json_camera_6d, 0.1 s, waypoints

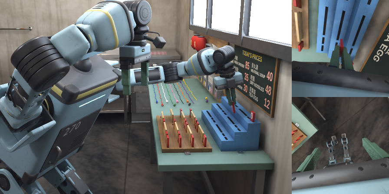R -29 -33 892, 1 96 27, -41 25 -88, 110. L 373 22 1302, 24 93 27, 97 -24 -4, 7. Base. Camera 541, -1 -96 -27
{"right": {"position": [-0.029, -0.033, 0.892], "rotation": [0.914, 0.102, -0.393, -0.406, 0.248, -0.880], "gripper": 0.110}, "left": {"position": [0.373, 0.022, 1.302], "rotation": [-0.029, -0.276, 0.961, 0.970, -0.239, -0.040], "gripper": 0.007}, "base": [0.000, 0.000, 0.000]}

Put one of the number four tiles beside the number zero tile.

{"right": {"position": [-0.029, -0.033, 0.892], "rotation": [0.914, 0.102, -0.393, -0.406, 0.249, -0.880], "gripper": 0.110}, "left": {"position": [0.425, 0.033, 1.270], "rotation": [-0.028, -0.271, 0.962, 0.966, -0.256, -0.044], "gripper": 0.000}, "base": [0.000, 0.000, 0.000]}
